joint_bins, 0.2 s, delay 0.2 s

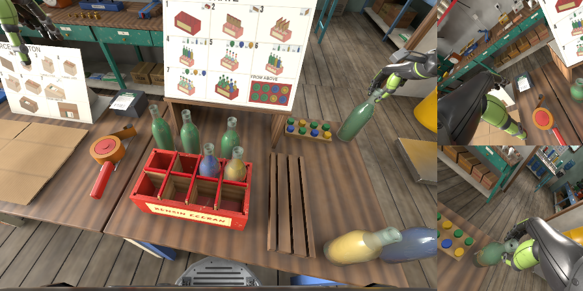R joints 108 59 -120 58 103 -47 4, 612 -523 216, -1 0 -100, 99 -13 -1, 19, tips 16 30 124, 24 65 125, 6 64 125, -10 42 57, -22 41 52. L joints 106 63 -70 87 81 -91 23, 523 385 416, -1 0 -100, -100 -1 1, 96, tips 15 12 123, 21 -106 124, 4 -106 125, -13 -107 122, -28 -104 102. Torso joints 458. Base. Head 0 52. Camera 101 -2 600, 62 0 -79, 0 -100 0

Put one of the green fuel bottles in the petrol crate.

149 128 124 137 129 112 130 11 128 129 128 128 128 128 128 128 128 128 128 128 128 128 128 129 127 128 127 128 127 128 255 128 128 128 128 128 128 128 128 128 128 128 128 128 128 128 127 128 128 128 128 128
